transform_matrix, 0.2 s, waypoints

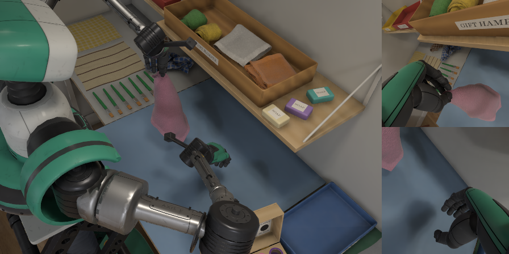R 417 -124 130, 0 0 -100, 95 32 0, 40, tips 15 19 124, 21 74 125, 4 74 125, -12 75 121, -27 77 109. L 400 113 364, 0 0 -100, -58 -81 0, 1, tips 16 -43 122, 20 -59 125, 4 -58 125, -12 -54 121, -28 -55 109. Base. Camera -26 -653 1092, 38 55 -75, 83 -56 1
right matrix: -0.322 0.947 0.005 0.417 0.947 0.322 -0.002 -0.124 -0.003 0.004 -1.000 0.130; gripper: 0.040; thumb: 0.015 0.019 0.124; index: 0.021 0.074 0.125; middle: 0.004 0.074 0.125; ring: -0.012 0.075 0.121; little: -0.027 0.077 0.109
left matrix: 0.812 -0.584 -0.004 0.400 -0.584 -0.812 0.002 0.113 -0.004 0.001 -1.000 0.364; gripper: 0.001; thumb: 0.016 -0.043 0.122; index: 0.020 -0.059 0.125; middle: 0.004 -0.058 0.125; ring: -0.012 -0.054 0.121; little: -0.028 -0.055 0.109
base: 0.000 0.000 0.000

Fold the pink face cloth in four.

right matrix: -0.317 0.948 -0.005 0.417 0.948 0.317 -0.003 -0.124 -0.001 -0.005 -1.000 0.130; middle: 0.004 0.075 0.125; ring: -0.012 0.076 0.121
left matrix: 0.813 -0.583 -0.006 0.401 -0.583 -0.813 0.003 0.113 -0.007 0.001 -1.000 0.369; gripper: 0.000; thumb: 0.017 -0.052 0.119; index: 0.021 -0.051 0.123; middle: 0.005 -0.055 0.123; little: -0.028 -0.056 0.109
